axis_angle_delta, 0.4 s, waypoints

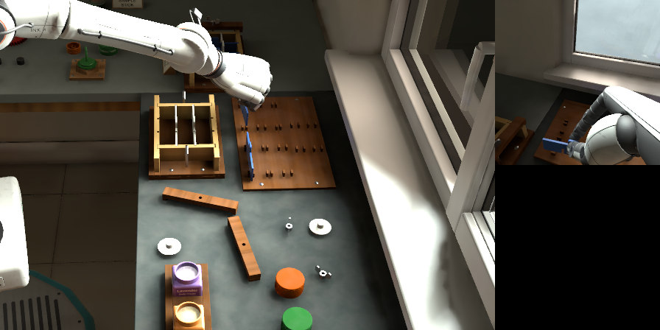R 737 180 82, 11 48 -87, 97 -23 0, 0, tips 21 56 176, 24 76 178, 9 62 96, -14 57 85, -30 57 77. Base. Camera 273 -1226 1131, 25 72 -65, 96 -28 5

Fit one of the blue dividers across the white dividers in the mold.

position: -2.0 -0.2 3.3; rotation: -0.05 0.02 -1.00 12.8; thumb: 0.2 1.6 -0.5; index: 0.2 -1.5 -0.6; middle: 0.0 0.0 -0.5; ring: 0.0 0.1 -0.5; little: 0.0 0.1 -0.4
base: 0.0 0.0 0.0
